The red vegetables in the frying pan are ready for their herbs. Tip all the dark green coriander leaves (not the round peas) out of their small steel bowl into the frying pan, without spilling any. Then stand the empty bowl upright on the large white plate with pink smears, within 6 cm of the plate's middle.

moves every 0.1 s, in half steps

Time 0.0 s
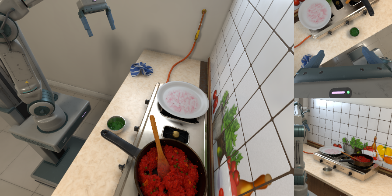C544 R457570422533589468433498426110e377555388

hold
R501510496499500499500
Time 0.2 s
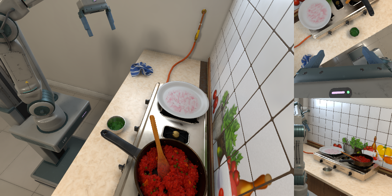C544 R457570422534589468433498426110e377555388

R502524489497502497500
R506552473494506495500
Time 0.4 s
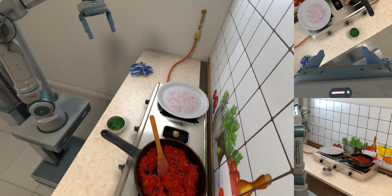C544 R458574420534588466432498426110e376555387

R508582459491508492500
R509604449490510491500
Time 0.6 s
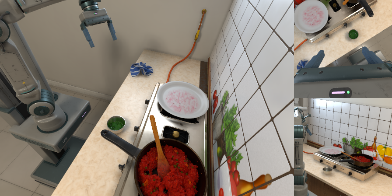C544 R459583416536585462430498429110e372555385

R510612444488510489500
R511616443488510489500
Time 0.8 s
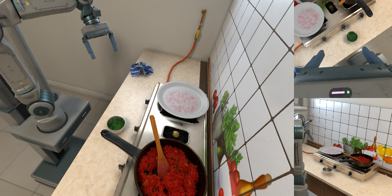C544 R460595410538582457427497431110e368555383

R511618443488510489500
R510616444487512488500
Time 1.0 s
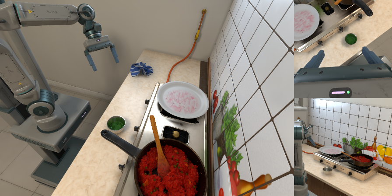C544 R461607404539579452425498434110e365555383

R510616444487512488500
R510618444488510489500
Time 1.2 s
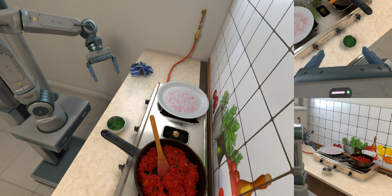C544 R461616400540575448422498437110e366555383

R511618443488510489500
R511618443488510489500
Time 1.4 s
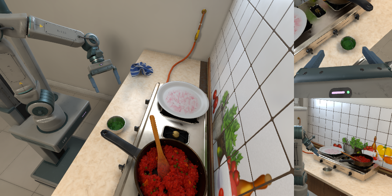C544 R463631392541571442419498441110e368555384

R510618444488510489500
R509610449488510489500
